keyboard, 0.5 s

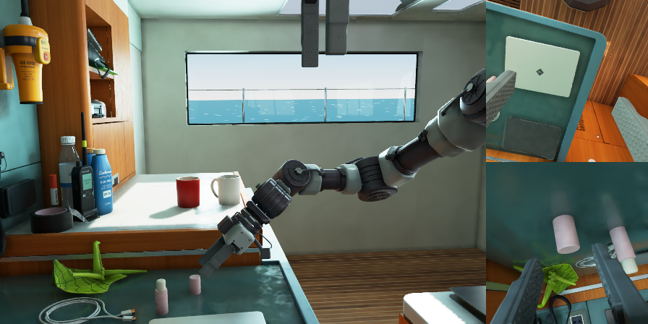R -97 355 839, -71 69 -11, 16 0 -99, 51. L 99 -75 492, 0 100 0, 8 0 -100, 104. Camera 1248, 0 13 99, 100 1 0

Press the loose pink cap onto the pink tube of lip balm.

R> a22 f24 s6
